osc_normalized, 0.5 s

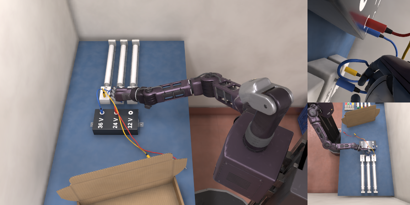R 689 -176 79, 81 -45 -37, 50 87 3, 8, tips 14 25 90, 15 55 91, 6 36 63, -8 34 55, -18 32 50. Base. Camera 74 487 1211, 31 -50 -81, -86 -51 -1

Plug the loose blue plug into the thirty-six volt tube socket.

[0.010, -0.003, -0.004, 0.000, 0.000, 0.000, 1.00, 0.001, 0.024, 0.001, 0.003, -0.055, 0.002, 0.000, 0.000, 0.000, 0.000, 0.000, 0.000, 0.000, 0.000, 0.000, 0.000, 0.000, 0.000]
